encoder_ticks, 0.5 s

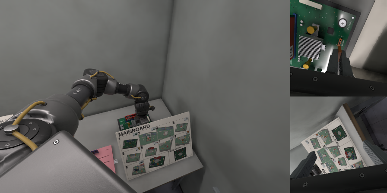R joints -23 34 -34 132 0 -34 -65, 327 -128 980, 67 53 -51, -51 -16 -84, 110. L joints 68 40 -102 83 -62 -13 -81, 501 334 891, 0 0 -100, -54 -84 0, 6. Torso joints 924. Base. Head 34 43. Camera 118 46 1624, 60 41 -69, 57 -82 0
1784,2435,1663,3547,2044,1658,1308,110,2826,2500,886,2988,1343,1902,1127,6,924,0,0,2048,2440,2542

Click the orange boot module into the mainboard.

1785,2437,1663,3546,2043,1659,1311,110,2801,2475,872,2937,1386,1901,1056,0,924,0,0,2048,2440,2542
